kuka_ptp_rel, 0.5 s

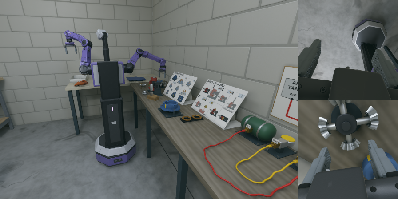R joints 132 29 -78 83 68 -79 141, 228 -725 148, 0 0 -100, 60 80 0, 69. L joints 162 -16 -53 74 74 -133 6, 416 395 484, 0 0 -100, 0 -100 0, 94. Torso joints 699. Base. Camera -1683 58 556, 90 -28 -34, -30 -95 -1

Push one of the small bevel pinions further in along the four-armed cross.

R: PTP_REL {A1 -3.40, A2 -12.97, A3 6.93, A4 17.85, A5 3.71, A6 10.53, A7 -4.94}
R: GRIP(0.4)
L: PTP_REL {A1 0.16, A2 -0.14, A3 0.01, A4 0.12, A5 0.03, A6 -0.08, A7 0.05}
